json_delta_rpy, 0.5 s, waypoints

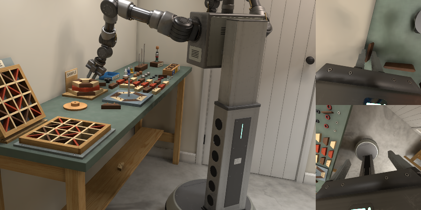R 367 -120 304, 0 0 -100, 0 -100 0, 110. L 526 612 27, 32 38 -87, -56 -66 -50, 18. Base. Camera -1379 1088 505, 85 -42 -30, -43 -90 5

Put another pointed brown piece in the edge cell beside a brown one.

{"right": {"position": {"x": -0.2, "y": -0.2, "z": 0.1}}, "left": {"position": {"x": 1.8, "y": 2.1, "z": -5.2}, "rotation": {"roll": 0.0, "pitch": -0.1, "yaw": 0.0}, "grip": 0.00}, "base": {"forward": -0.1, "left": 0.0, "turn_left": 0.0}}
